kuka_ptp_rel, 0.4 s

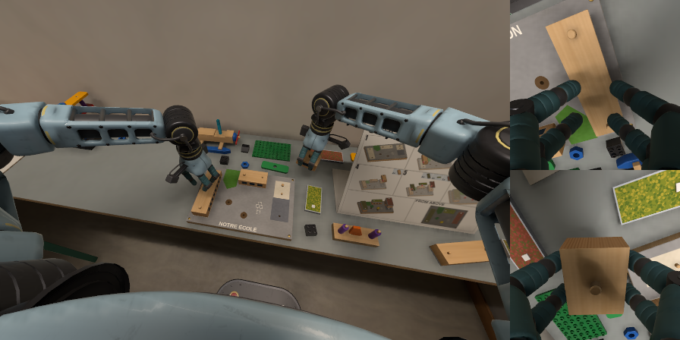R joints 93 20 -107 69 -82 76 70, 561 -101 103, 1 0 -100, -93 37 -1, 47, tips 19 -32 130, 19 32 131, -19 32 131, -19 -31 131. L joints 105 60 -119 119 -91 73 128, 409 231 102, -1 0 -100, 34 94 0, 26, tips 19 21 131, 19 -21 131, -19 -20 131, -19 21 131. Torso joints 657. Base. Camera 126 14 588, 58 10 -80, 17 -98 0

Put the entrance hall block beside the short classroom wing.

R: PTP_REL {A1 1.61, A2 -0.90, A3 -1.47, A4 11.85, A5 -1.08, A6 -2.28, A7 51.67}
R: GRIP(32.3)
L: GRIP(26.2)
